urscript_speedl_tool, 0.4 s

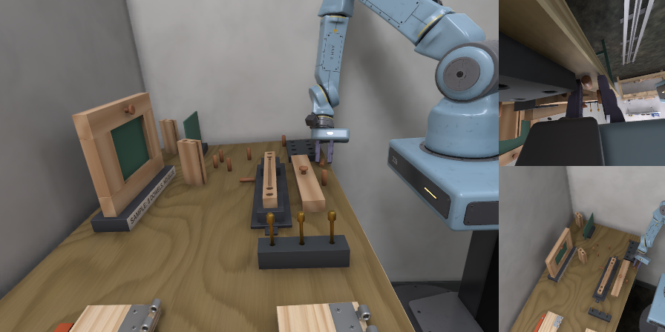R 177 312 792, -18 83 -53, 95 0 -32, 22. Base. Camera 328, -3 37 93, 100 9 0

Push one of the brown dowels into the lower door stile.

speedl(in_tool([0.001, 0.000, 0.001, 0.01, -0.02, -0.01]), a=5)
rq_move(255)
set_base([0.000, 0.000, 0.000])
